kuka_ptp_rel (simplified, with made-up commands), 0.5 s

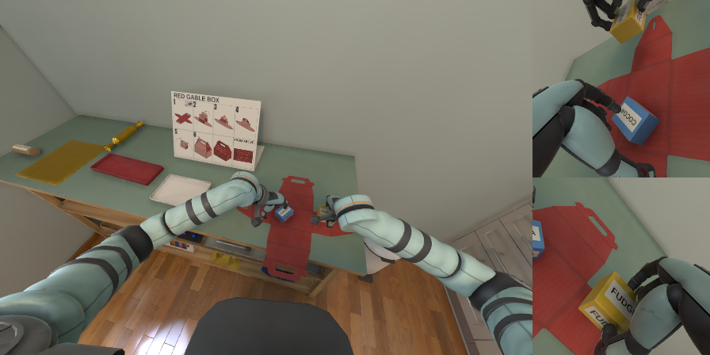R joints 33 45 -45 126 56 -113 106, 424 -168 81, 0 0 -100, 99 -11 0, 27, tips 14 13 91, 14 65 91, 5 39 53. L joints 42 28 -47 106 66 -80 31, 434 2 63, 1 0 -100, -55 84 0, 48, tips 12 2 103, 12 -80 104, 5 -37 60. Torso joints 290. Base. Head 4 44. Camera 115 4 597, 66 6 -75, 8 -100 -1

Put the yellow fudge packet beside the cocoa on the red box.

R: PTP_REL {A1 5.10, A2 -10.70, A3 -6.87, A4 -11.41, A5 -6.26, A6 1.41, A7 1.70}
R: GRIP(12.0)
L: PTP_REL {A1 -2.69, A2 11.57, A3 1.37, A4 6.27, A5 19.00, A6 2.79, A7 -24.92}
L: GRIP(48.3)
L: SET_middle({middle_x 0.0, middle_y 0.7, middle_z 1.7})
SET_torso({t1 -1.2})
